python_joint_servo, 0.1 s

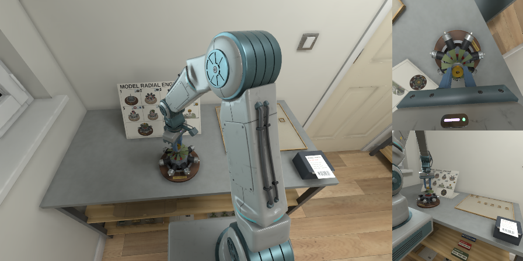R joints -10 28 17 115 -12 39 158, 471 185 154, 0 0 -100, -84 54 0, 26. Torso joints 517. Base. Head -5 48. Camera 2 143 767, 67 -6 -74, -9 -100 0
arm.servo_j([-0.179, 0.486, 0.296, 2.009, -0.217, 0.678, 2.753])
arm.gripper.move(0.026)
torso.move(0.517)
base.move(0.000, 0.000, 0.000)
head.move(-0.086, 0.837)

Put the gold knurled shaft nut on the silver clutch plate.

arm.servo_j([-0.180, 0.487, 0.295, 2.010, -0.217, 0.675, 2.754])
arm.gripper.move(0.036)
